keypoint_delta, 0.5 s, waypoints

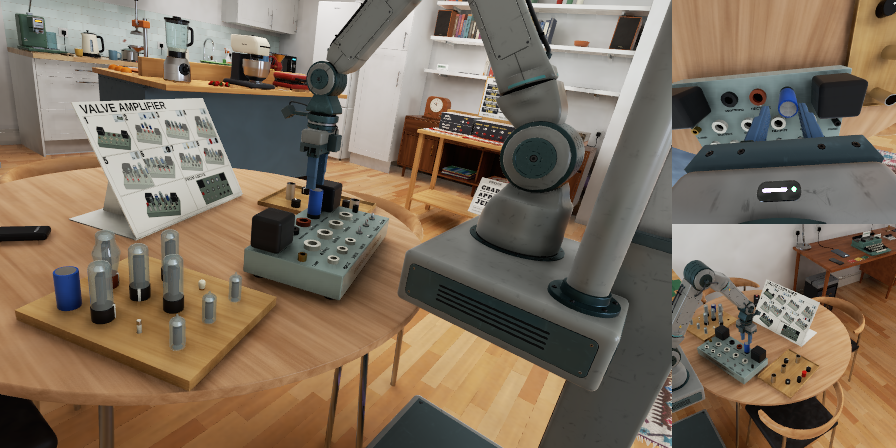R -15 249 920, 0 100 0, 34 0 94, 41. Base. Camera 1128, 5 35 93, 99 -13 0

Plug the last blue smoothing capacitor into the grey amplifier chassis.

R388475369499499488483502507 B500500500
